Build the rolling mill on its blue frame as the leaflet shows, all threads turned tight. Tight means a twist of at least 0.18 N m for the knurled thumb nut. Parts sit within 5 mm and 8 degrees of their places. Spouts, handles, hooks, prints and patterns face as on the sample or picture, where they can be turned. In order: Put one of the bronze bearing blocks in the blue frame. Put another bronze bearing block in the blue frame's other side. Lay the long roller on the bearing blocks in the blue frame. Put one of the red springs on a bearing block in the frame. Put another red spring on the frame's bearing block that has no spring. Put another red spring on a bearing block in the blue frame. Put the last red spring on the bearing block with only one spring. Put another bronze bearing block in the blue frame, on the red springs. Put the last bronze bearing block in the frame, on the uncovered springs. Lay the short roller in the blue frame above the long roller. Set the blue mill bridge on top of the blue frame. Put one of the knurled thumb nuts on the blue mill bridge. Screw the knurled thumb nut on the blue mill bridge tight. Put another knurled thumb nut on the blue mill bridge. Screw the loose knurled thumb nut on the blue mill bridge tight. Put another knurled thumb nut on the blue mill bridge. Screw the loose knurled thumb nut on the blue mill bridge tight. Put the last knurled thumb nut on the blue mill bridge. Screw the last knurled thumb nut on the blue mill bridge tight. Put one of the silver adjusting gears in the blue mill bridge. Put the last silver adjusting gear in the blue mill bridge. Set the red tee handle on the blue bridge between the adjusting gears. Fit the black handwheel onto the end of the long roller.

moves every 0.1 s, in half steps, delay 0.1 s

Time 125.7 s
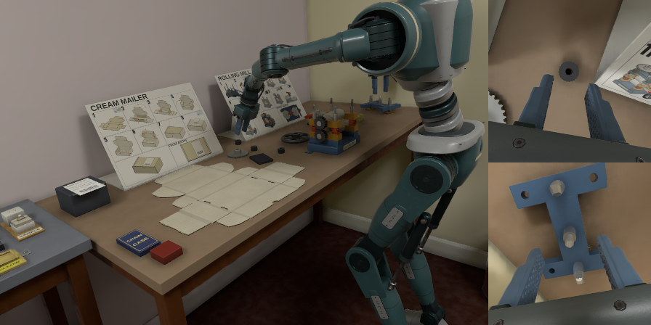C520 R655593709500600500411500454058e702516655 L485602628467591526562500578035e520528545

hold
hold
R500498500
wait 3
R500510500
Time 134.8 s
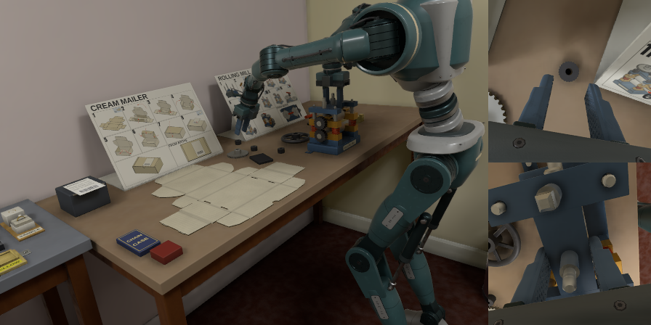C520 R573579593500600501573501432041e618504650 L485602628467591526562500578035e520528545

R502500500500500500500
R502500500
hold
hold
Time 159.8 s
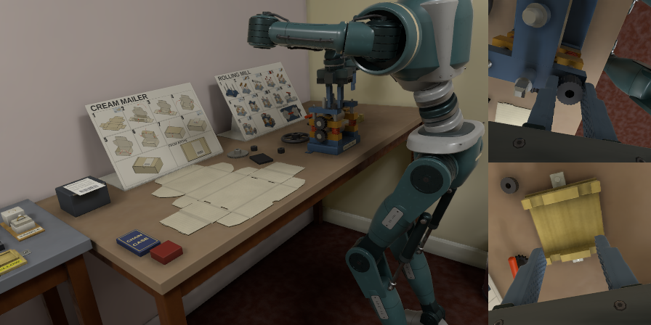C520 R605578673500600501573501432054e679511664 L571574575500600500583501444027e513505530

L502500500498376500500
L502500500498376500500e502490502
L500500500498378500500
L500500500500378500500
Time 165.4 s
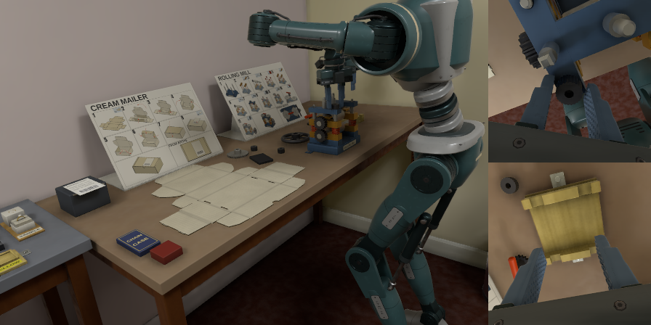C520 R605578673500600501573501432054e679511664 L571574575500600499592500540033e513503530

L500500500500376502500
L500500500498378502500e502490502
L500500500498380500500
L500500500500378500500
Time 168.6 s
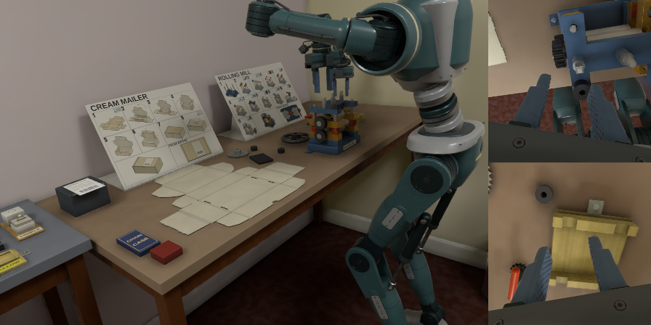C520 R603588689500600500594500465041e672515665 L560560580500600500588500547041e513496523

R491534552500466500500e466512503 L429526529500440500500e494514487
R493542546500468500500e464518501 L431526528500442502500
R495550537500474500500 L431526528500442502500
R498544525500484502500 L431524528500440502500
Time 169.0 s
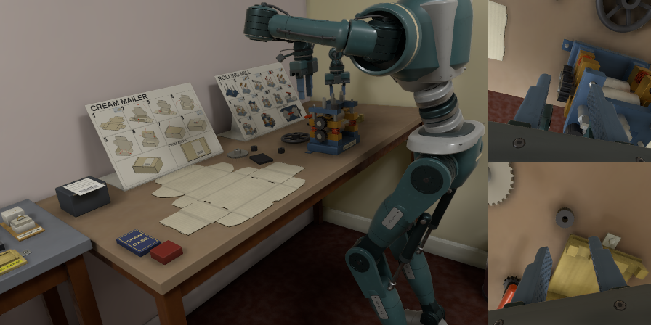C520 R602596700500600500599500488041e665518666 L546565586500600500560500580041e511499520

R497530510 L431524528500440500500
R498514502500498500500 L431524528500442500500
L431524528500442502500
L431524528500442502500
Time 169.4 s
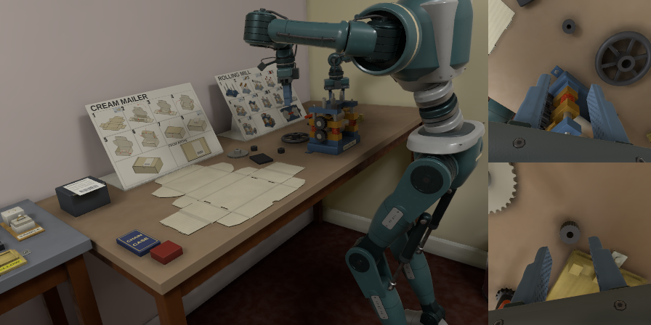C520 R601602702500600499600500494041e662522666 L529571593501600500514500599041e511504521

L433526528500442502500
L433524528500442502500
L431524528500442502500e505508521
L429526529500442500500
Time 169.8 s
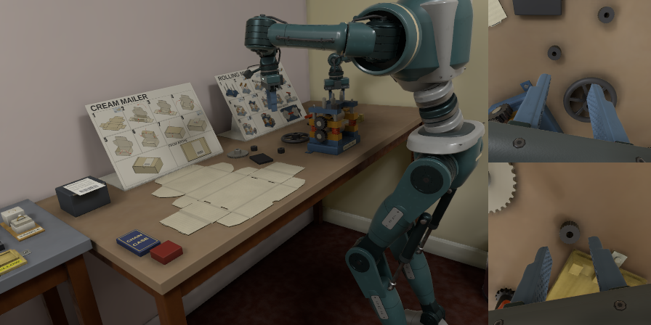C520 R601602702500600500600500493041e662522666 L516576598500600500476500597041e511506524

L431532528500442500500
L439554525500446502500
L447574522500454502500
L464586515500468502500
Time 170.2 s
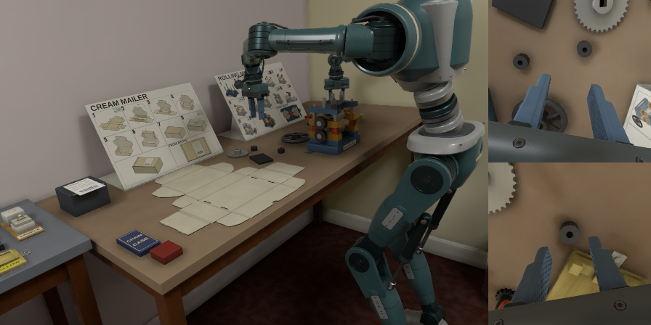C520 R601602702500600500600500493041e662522666 L501587604501600500436501577041e513514533

L479586509500482502500
L492566503502492502500
L498540500
L498518500500500500500
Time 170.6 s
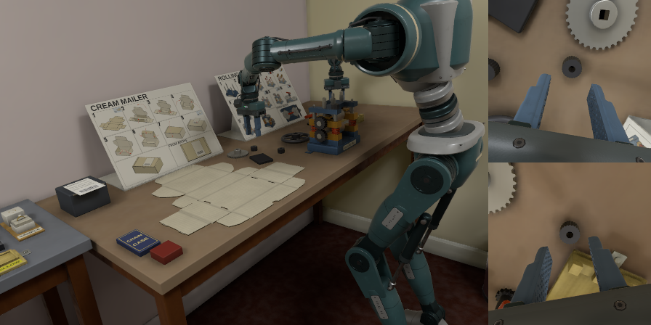C520 R601602702500600500600500493041e662522666 L498601605500600500429500571041e514522536

L500508500
hold
hold
L498510500
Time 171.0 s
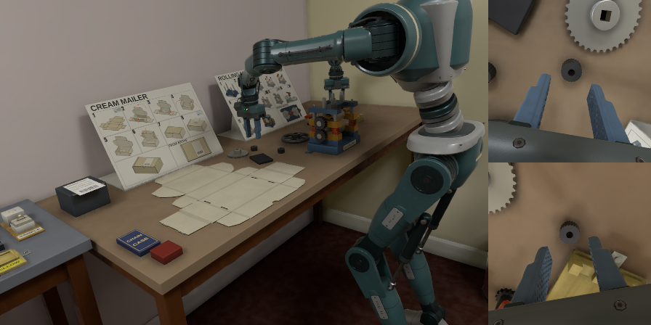C520 R601602702500600500600500493041e662522666 L498602605500600500430500571041e515523536

L498524500
L498540500
L498550500502502502500
L498544498
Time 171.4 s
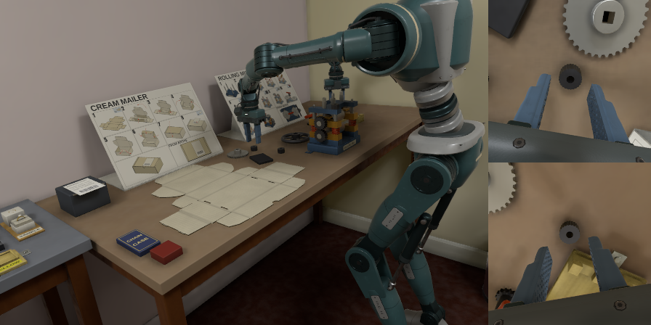C520 R601602702500600500600500493041e662522666 L497610605500600500430500571041e516527538

L500532498
L500514500
hold
hold
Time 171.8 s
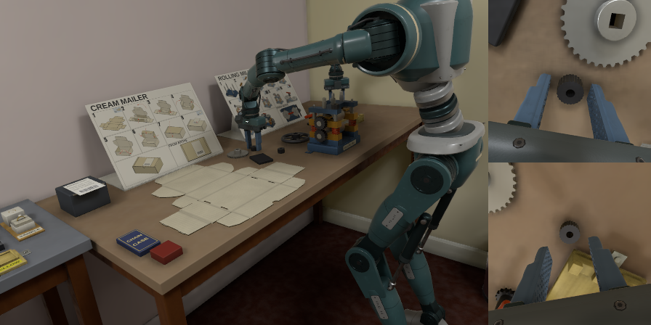C520 R601602702500600500600500493041e662522666 L497614605500600501430499572041e516529538

L500500500500500500460
L500500500
hold
hold
hold
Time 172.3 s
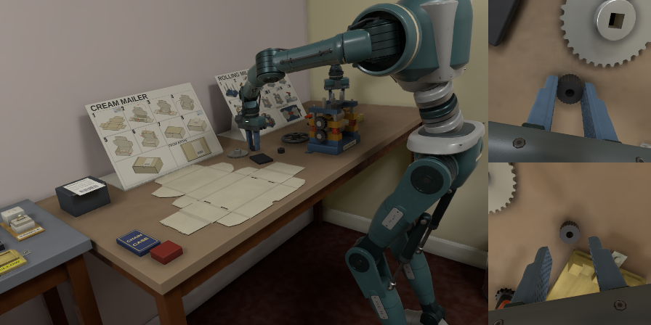C520 R601602702500600500600500493041e662522666 L497614605500600501430499571025e516529538

hold
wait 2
L500486500
L500468500
L502440500500496500500
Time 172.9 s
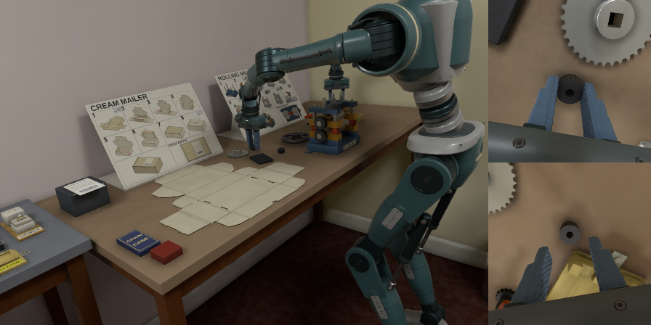C520 R601602702500600500600500493041e662522666 L497612605500600501430499572025e516529538

L508418499500492500500
L520400499500484500500e487434480
L536396497498474498500
L554410494498460498500
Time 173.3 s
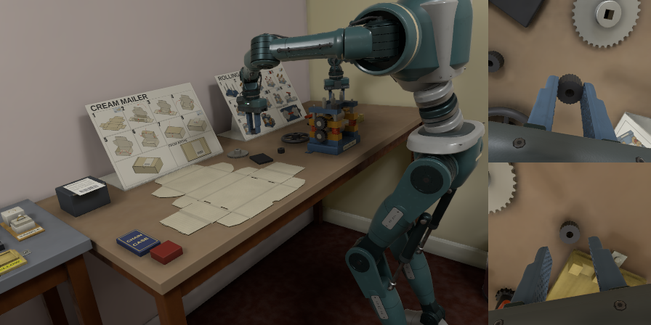C520 R601602702500600500600500493041e662522666 L502591605499600501422499563025e513515533

L566428494500450500500
L574446493500442500500
L578462493500440498500
L578472495500440498500
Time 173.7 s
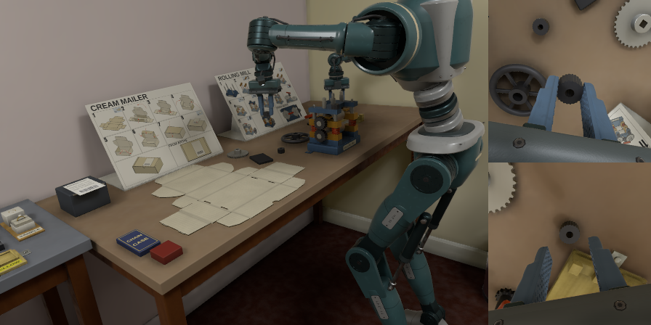C520 R601602702500600500600500493041e662522666 L517579603499600501404499528025e513506530

L578476495500440498500e509466509
L578476495498440500500e512466510
L578476493498440500500e512470510
L578474493500442500500
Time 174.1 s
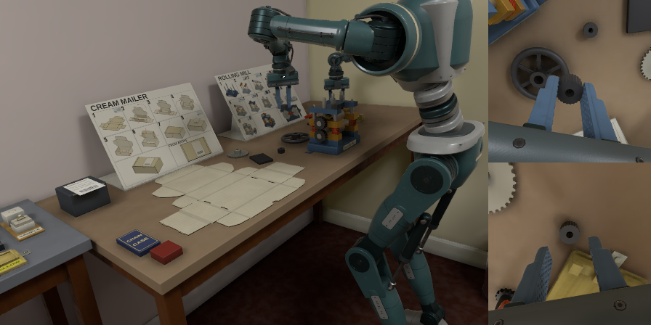C520 R601602702500600500600500493041e662522666 L532574602499600500401499490025e514501531

L576474493500440500500
L578476495500440500500
L578476495500440500500
L578476493500440500500
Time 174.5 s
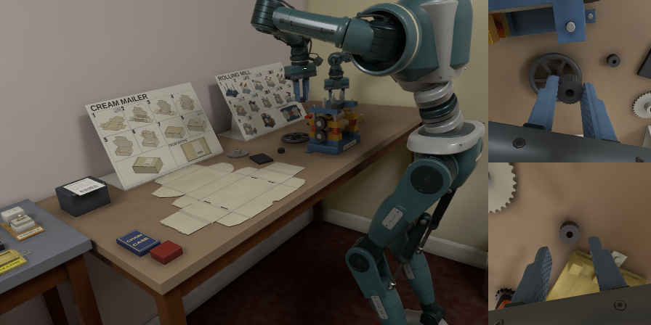C520 R601602702500600500600500493041e662522666 L550569601499600501417499444025e519493536

L576476493500440498500
L576474495500440498500
L578474495500440500500
L578476493500440500500e541456530
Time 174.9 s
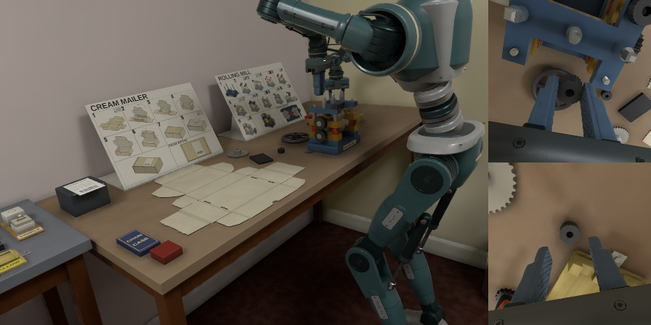C520 R601602702500600500600500493041e662522666 L567563599499600501448500414025e525486541

L578476493500440500500
L576476493500440500500
L576478495500442500500
L568488494500446500500
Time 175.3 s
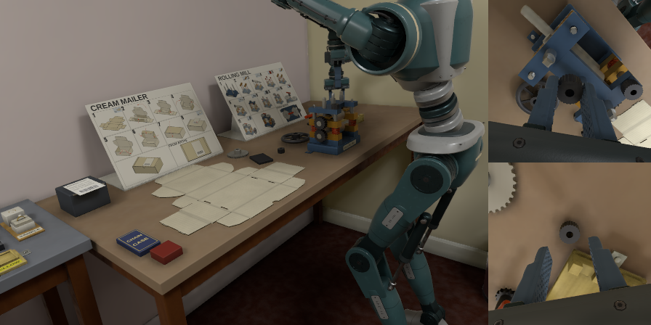C520 R601602702500600500600500493041e662522666 L583558598499600501489501401025e535477547

L558502496500454500500
L536516497500470500500
L516522500500488500500
L504518499
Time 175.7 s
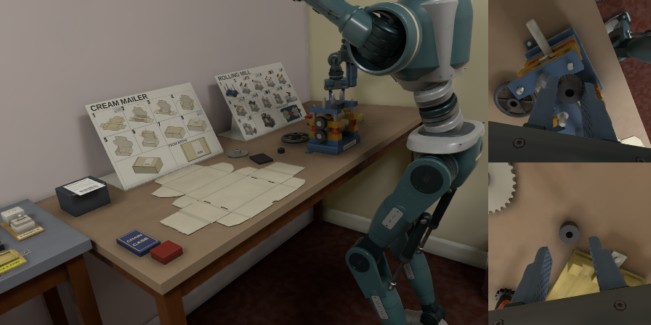C520 R601602702500600500600500493041e662522666 L591560597498600501512501401025e541474551

hold
hold
hold
L498510500
L498524498
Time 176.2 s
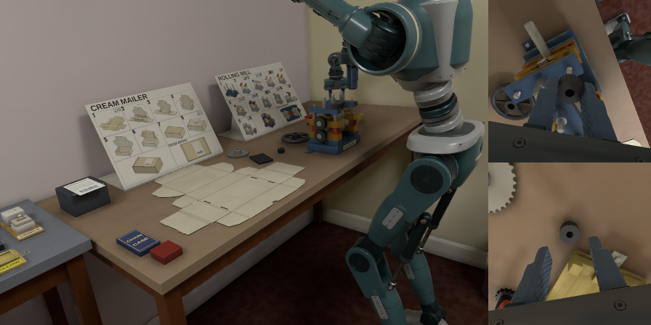C520 R601602702500600500600500493041e662522666 L592563597499600501512501401025e541475553

L500538498
L500542500
L500534500
L498522500
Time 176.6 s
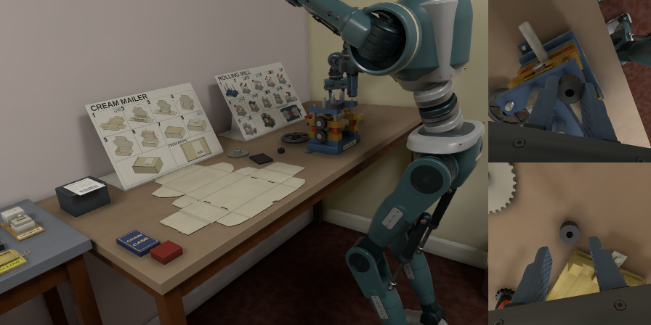C520 R601602702500600500600500493041e662522666 L591571597499600500512501401025e542479556

L500514500
L500510500
L500504498500498500500
hold
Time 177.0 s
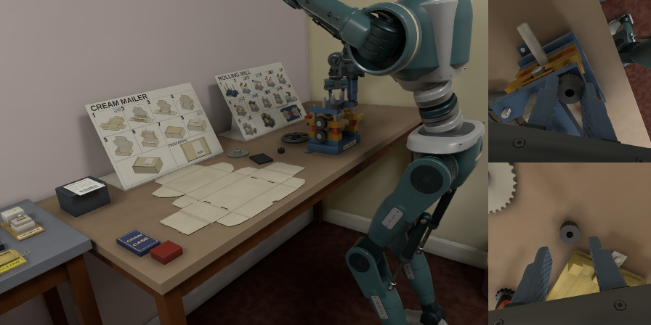C520 R601602702500600500600500493041e662522666 L591572597499600501512501401025e542479556

hold
hold
L500504500500548500500
L500504500500596500500
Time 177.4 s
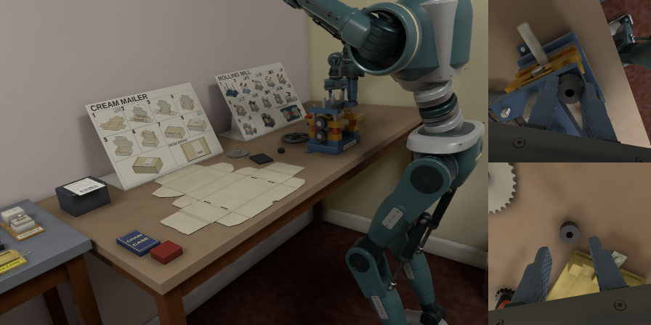C520 R601602702500600500600500493041e662522666 L591572597499600501510501400025e542479556

L500504498500616500500
L500504498498618500500
L500504498498620500500
L500504498498618500500
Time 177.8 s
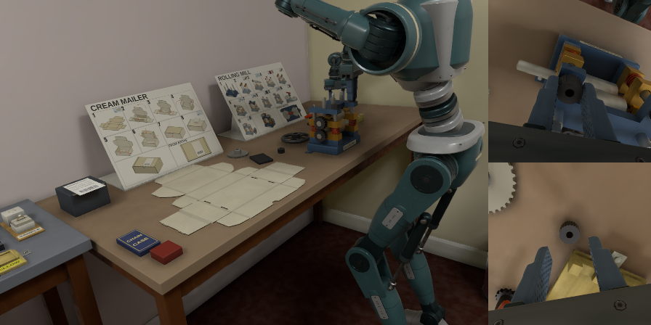C520 R601602702500600500600500493041e662522666 L591573597499600501433500426025e537485556

L500504498498618500500
L500504498498618500500
L500502498498618500500e492520501
L500502498498620500500
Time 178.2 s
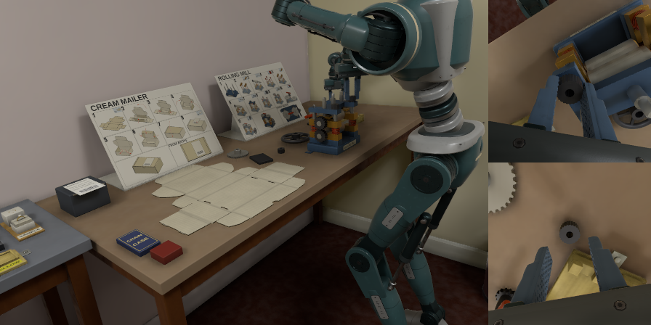C520 R601602702500600500600500493041e662522666 L591573597500600501401500512025e534492557

L500502498498620500500
L500502498498618500500
L500502498498618500500
L500502498500618502500e496516503
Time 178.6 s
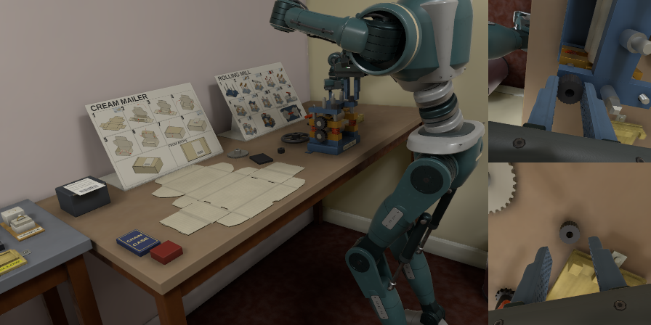C520 R601602702500600500600500493041e662522666 L591573597500600501436499577025e532496557

L500502498500618502500
L500502498500618502500
L500502498500618502500
L500502498500618502500e500508502
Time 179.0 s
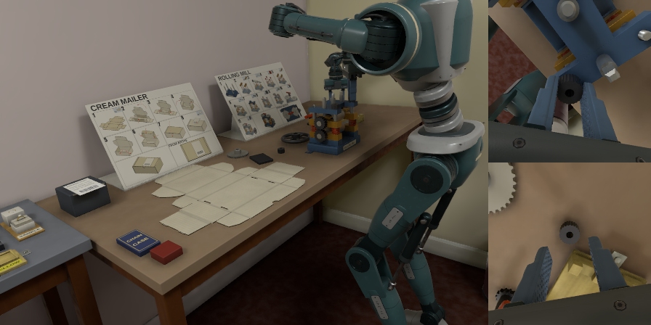C520 R601602702500600500600500493041e662522666 L591573597500600501516499599025e531500557

L500502498500616500500
L500502500500618500500
L500502500500618500500
L500502500500616500500
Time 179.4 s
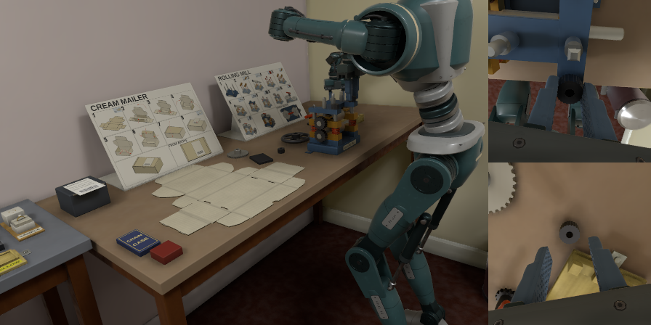C520 R601602702500600500600500493041e662522666 L591573597500600500590500544025e530503557

L500502500500618500500e498508500
L500502500500618500500
L500502500500618500500
L500502500500610500500
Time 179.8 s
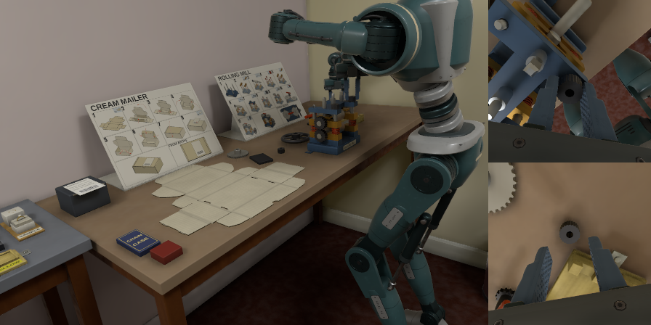C520 R601602702500600500600500493041e662522666 L591573597499600500596501471025e530504557

L500502500500570500500
hold
hold
hold
